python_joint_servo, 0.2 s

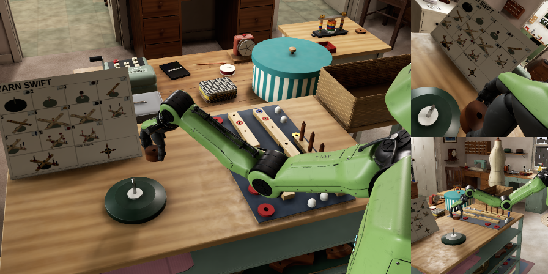R joints 48 16 66 -82 19, 694 -334 153, -2 2 -100, 88 -47 -3, 46, tips 16 16 124, 24 78 125, 6 76 125, -10 43 55. Torso joints 768. Base. Camera 173 507 947, 32 -73 -60, -92 -40 1
arm.servo_j([0.843, 0.279, 1.159, -1.430, 0.333])
arm.gripper.move(0.046)
arm.move_thumb(0.016, 0.016, 0.124)
arm.move_index(0.024, 0.078, 0.125)
arm.move_middle(0.006, 0.076, 0.125)
arm.move_ring(-0.010, 0.043, 0.055)
torso.move(0.768)
base.move(0.000, 0.000, 0.000)

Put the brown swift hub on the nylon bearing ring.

arm.servo_j([0.867, 0.246, 1.142, -1.393, 0.267])
arm.gripper.move(0.031)
arm.move_thumb(0.018, 0.038, 0.120)
arm.move_index(0.022, 0.066, 0.124)
arm.move_middle(0.006, 0.066, 0.123)
arm.move_ring(-0.010, 0.042, 0.056)
